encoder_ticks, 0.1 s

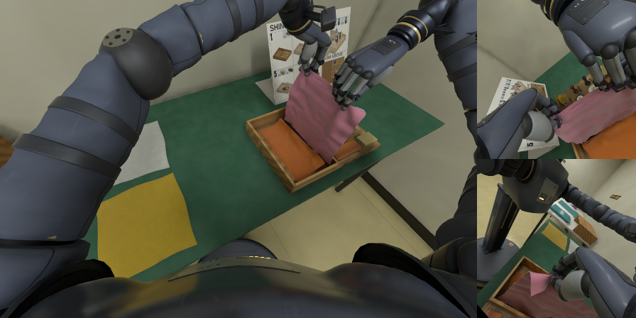R joints 72 58 -46 87 128 -109 -70, 448 -290 248, -7 16 -99, -40 90 17, 0, tips 18 48 121, 23 59 126, 5 53 124, -13 50 122, -28 52 109. L joints 100 -12 -84 46 100 -60 -8, 588 -229 244, 2 -4 -100, -40 91 -4, 0, tips 16 -49 120, 23 -58 126, 4 -55 125, -13 -49 122, -27 -51 110. Torso joints 629. Base. Head -3 57. Camera 120 -5 526, 54 -3 -84, -5 -100 0
2866,2703,1526,3039,3505,804,1252,0,18,48,121,23,59,126,5,53,124,-13,50,122,-28,52,109,3182,1906,1087,2572,3181,1368,1960,0,16,-49,120,23,-58,126,4,-55,125,-13,-49,122,-27,-51,110,629,0,0,2048,2015,2701

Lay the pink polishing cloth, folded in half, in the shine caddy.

2863,2703,1525,3029,3505,797,1246,0,21,79,100,19,32,113,5,43,119,-13,50,122,-28,52,109,3177,1896,1087,2557,3178,1371,1953,0,21,-79,100,19,-31,113,5,-42,119,-13,-49,122,-27,-52,109,629,0,0,2048,2013,2699
